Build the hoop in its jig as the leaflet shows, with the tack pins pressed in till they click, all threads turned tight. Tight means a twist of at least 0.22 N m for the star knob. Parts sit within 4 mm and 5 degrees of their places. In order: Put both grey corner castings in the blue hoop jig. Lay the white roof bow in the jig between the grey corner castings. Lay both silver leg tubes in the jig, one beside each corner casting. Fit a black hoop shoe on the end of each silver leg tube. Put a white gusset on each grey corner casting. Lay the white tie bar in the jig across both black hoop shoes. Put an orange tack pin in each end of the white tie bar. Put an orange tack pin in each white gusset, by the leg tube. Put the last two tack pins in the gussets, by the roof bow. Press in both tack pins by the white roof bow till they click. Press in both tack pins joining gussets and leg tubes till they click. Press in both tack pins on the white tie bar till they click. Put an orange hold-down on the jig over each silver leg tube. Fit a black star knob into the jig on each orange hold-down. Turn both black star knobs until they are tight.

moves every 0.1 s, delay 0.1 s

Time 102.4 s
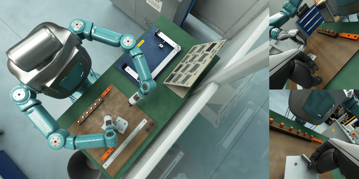C577 R458770258500600500476500597000t515540625i521555625m504554625e396722231 L497772291500600500574500567019t515470624i521436625m504436625e489714368

R521497541501502500500e520497519
R515499530
R509500518
R504500508
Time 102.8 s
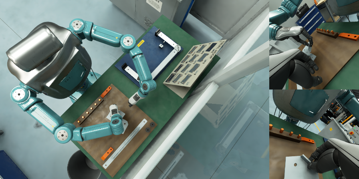C577 R465769273499600501478499598000t515540625i522554625m504554626e405722239 L497772291500600500574500567019t515470624i521436625m504436625e489714368

hold
R500500500
hold
B500501499
B500502492
B499503478
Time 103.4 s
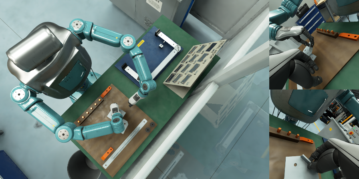C577 R466769275500600501478499598000t515540625i522554625m504554626e406722241 L497772291500600500574500567019t515470624i521436625m504436625e489714368

Ri498492497 B499505462
B500507449
B500509440
Rt501515495 B500510434
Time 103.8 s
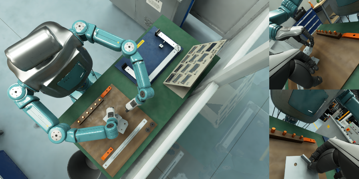C577 R458769266500600501489499599000t515540625i521555625m504554625e395722239 L491772280500600500581500559019t515470624i521436625m504436625e491714357

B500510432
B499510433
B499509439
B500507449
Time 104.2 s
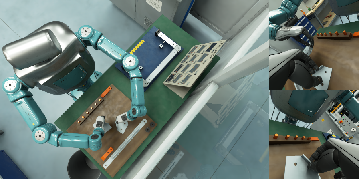C577 R442769253500600501510499600000t515540625i520555625m504554625e374722239 L477772259500600501591500541019t515470624i521436625m504436625e493714335

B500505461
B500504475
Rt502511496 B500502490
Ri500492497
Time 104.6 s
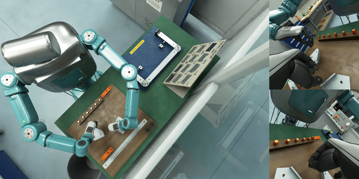C577 R430769247500600501522499597000t515544624i520553625m504551624e361722242 L466772248500600501596500529019t515470624i521436625m504436625e491714321

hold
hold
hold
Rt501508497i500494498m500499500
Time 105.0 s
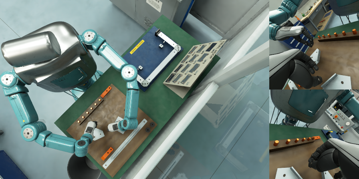C577 R430769247500600501523499597000t515544624i521554625m504552624e361722242 L466772248500600500596500529019t515470624i521436625m504436625e491714321

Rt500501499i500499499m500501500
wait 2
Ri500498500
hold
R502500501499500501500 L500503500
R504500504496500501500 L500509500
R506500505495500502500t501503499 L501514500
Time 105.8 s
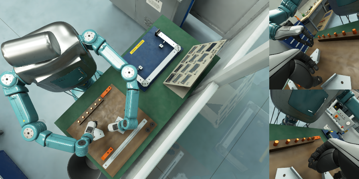C577 R431769247499600499523501597000t515543624i521554625m504552624e362721242 L466773248500600500596500529019t515470624i521436625m504436625e491714321

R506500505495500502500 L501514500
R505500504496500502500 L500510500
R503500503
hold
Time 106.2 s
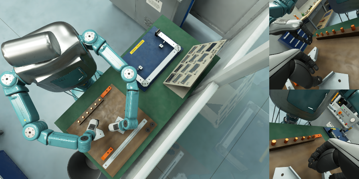C577 R433769249497600493522508597000t515543624i521554626m504552624e364720243 L466778248500600500596500529019t515470624i521436625m504436625e490717321

hold
R499501497501501499500t500503500
R498502494502504499500t500499500i500501499m500503500
R497510490503507498500t500492501i500506500m500508501
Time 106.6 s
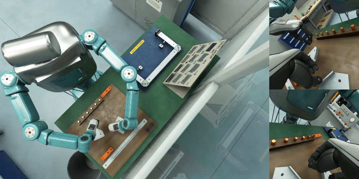C577 R433769248497600494524507597000t515543624i521554626m504552624e364720243 L466778248500600500596500529019t515470624i521436625m504436625e490717321

R497518487504509497500t500487500i500510500m500511501
R497520489504507498500
R498516492503505499500t500493500
R500509497
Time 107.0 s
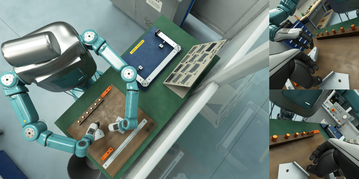C577 R431776244499600499534501594016t515532624i521563625m504563625e361725242 L466778248500600500596500529019t515470624i521436625m504436625e490717321

R500503499500501499500
hold
hold
R500503501 L500504500
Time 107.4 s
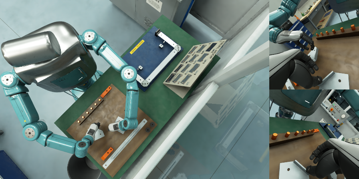C577 R432778243501600500536500593018t515530624i522564625m504563625e360726242 L466778248500600500596500529019t515470624i521436625m504436625e490717321

R500507502500500501500 L500508499499499499500
R500514501 L499515499
R500520500 L500520500500500500500
R500523500 L500523500
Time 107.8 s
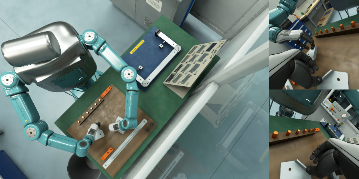C577 R431782244500600500536500593019t515530624i522564625m504563625e361728243 L466782248501600500596499529019t515470624i521436625m504436625e490719321

R500521500 L500521500
R500515500 L500516500
R500510500 L500509500
R500505500 L499504500
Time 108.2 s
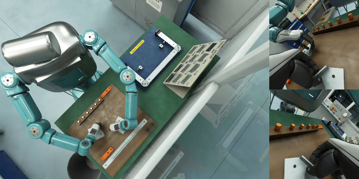C577 R431790244500600500536500593019t515530624i522564625m504563625e362732245 L466790248500600500596500529019t515470624i521436625m504436625e488724320

hold
hold
Rt500503500i500497500m500497500 Lt500497500i500502500m500502500
Rt500505500i500495500m500495500 Lt500495500i500505500m500504500
Rt500505500i500495500m500495500 Lt500495500m500504500
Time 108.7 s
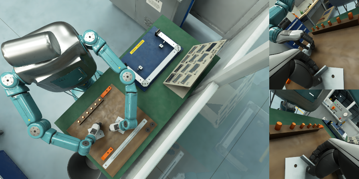C577 R431791244500600500536500593016t515531624i522563625m504562625e362732245 L466791248500600500596500529016t515469625i521437625m504437625e488724320

Rt500505500i500495500m500495500 Lt500495500i500505500m500504500
Rt500504500i500495500m500495500 Lt500495500i500505500m500504500
Rt500504500i500495500m500495500 Lt500495500i500505500m500504500
Rt500504500i500494500m500495500 Lt499500500i500505500m500505500
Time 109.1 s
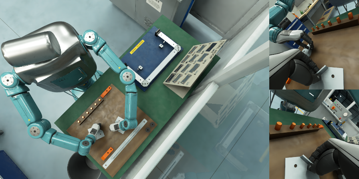C577 R431791244500600500536500593004t515537624i522556626m504556626e362732245 L466791248500600500596500529005t515463625i521444626m504442625e488724320

Rt500501500i500498500m500499500 Lt500501500i500506500m500505500
Rt501510496i499494497m500497498 Li500501499m500505500
Rt502521491i498488494m501494496 Lt501491497i500504498m500500499
Rt503527488i498484492m501491495 Lt502480493i499509496m500502498
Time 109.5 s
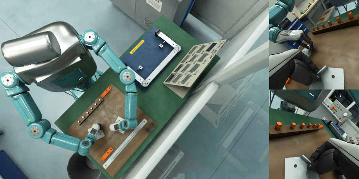C577 R431791244500600500536500593000t515539624i521553625m504554625e362732245 L466791248500600500596500529002t515464625i521447626m504447626e488724320

Rt503525488 Lt503472488i498515493m501505496
Ri500483492m500491495 Lt503473488i498518492m501508496
hold
Rm500492496
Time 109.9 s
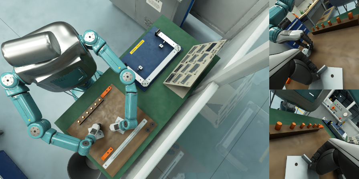C577 R431791244500600500536500593000t514540624i517553625m504553625e362732245 L466791248500600500596500529000t515460624i520447625m505446625e488724320

hold
hold
R501494501500499500500t503521491i503485493m501494497e500494498 L502494502t503477490i498514493m500507496
R503487504t502518493i503487495m501495498 L505486506500502500500t503480492i499512494m500506497e508489505
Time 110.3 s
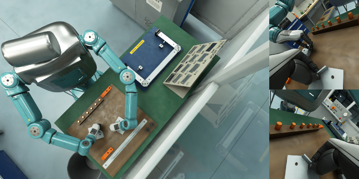C577 R431790244500600500536500593000t514540623i517553625m504553624e362732245 L466790248500600500596500529000t515460624i521447625m505446625e488724320

R509476510500497500500t502516494i503488495 L512475513500504500500t503482493i499511495m500505498e514483510
R514467517500495500500t501515494i501490496m500495498 L519467520500507500500t503484494m500504498e518480516
R518463522500494500500t501515495i500491497 L525465526500509500500t502484494i499510496
R518465522500494500500t501514495i499493497m500495498 L527467530500510500500t502485495
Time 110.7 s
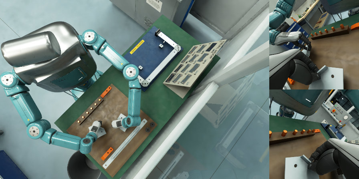C577 R436779249500600500531500595000t515539624i522553625m504553625e365727245 L472779254501600499598500522000t515461624i520447625m504446625e493718324

R514473517500495500500 L530474534501511500500t502486495i500510496
R508483509500497500500t501513495m500496498 L533482536501512500500i500509497
R503492504 L535491538501513500500m500503499e513493523
L535497538500513500500e512495522
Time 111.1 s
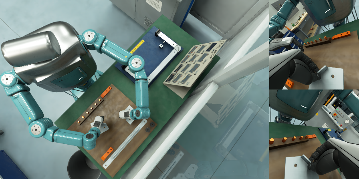C577 R441769255500600500525500597000t515539624i521553625m504553625e370722247 L485770269501600499600499506000t515461624i521447625m504446625e501713335

L535500539500513500500e511497520
L536500539501513500500
L534499536501512500500
L529500532501511500500
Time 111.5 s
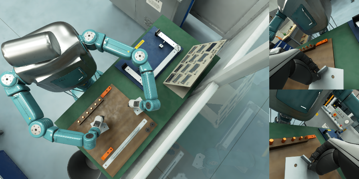C577 R441769255500600500525500597000t515539624i521553625m504553625e371722247 L500769286500600499599500486000t515461624i522447626m504445625e506712344

L521500524501508500500
L513500515500505500500
L506500506
hold
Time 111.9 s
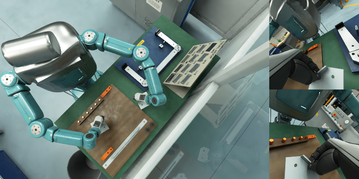C577 R441769255500600500525500597000t515539624i521553625m504553625e370722247 L508769295500600499597500476000t515461624i522447626m504445625e507712350

L500500500501500499500
Ri499494498 Lt502487495m500504498
hold
B499506503
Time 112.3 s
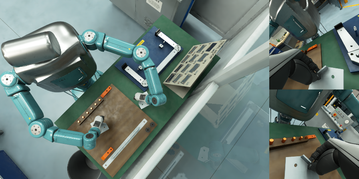C577 R441769255500600500525500597000t515539624i521554625m504553625e370722247 L508769295500600500597500476000t515461624i522447626m504446625e507712350

Rt500512496i500493497 B496516509
B494527515
B491537520
B489545525
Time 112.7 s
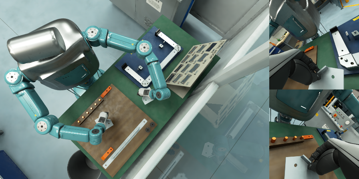C577 R453769266500600500521500598000t515539624i521553625m504553625e383722254 L519769308501600500598500480000t515461624i522447626m504446625e516712363

B487552529
B486557532
B485561534
B484562535
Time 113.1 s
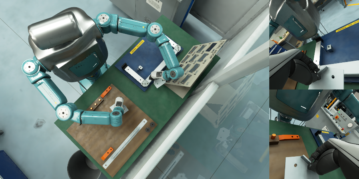C577 R480769293500600500511500599000t515539624i521553625m504553625e411722274 L541769342500600500599500490000t515461624i522447626m504446625e532712396

B484561534
B486558532
B487554530
B488548527
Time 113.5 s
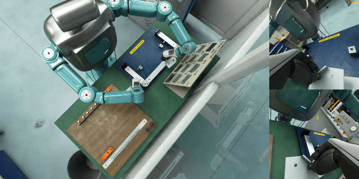C577 R502769320500600500502500600000t515539624i521553625m504553625e433722293 L559769374500600500600500499000t515461624i522447626m504446625e544712423

B490539523
B493530517
B496520511
B498510505
